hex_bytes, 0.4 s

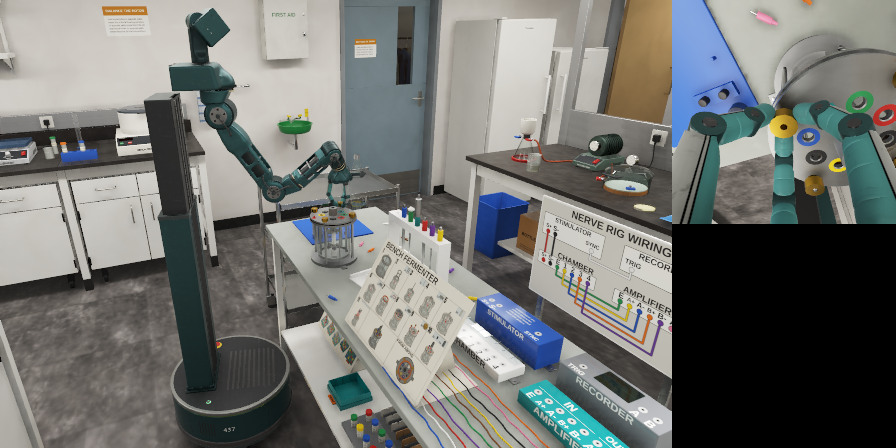R 7 663 1829, 1 100 0, -47 1 -88, 19, tips 0 -18 152, 16 9 153, -15 9 152. Base. Camera 875, -1 38 92, 100 2 0

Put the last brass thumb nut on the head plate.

803800828800800800D7A80073684B8E789587771A8A1882800800800
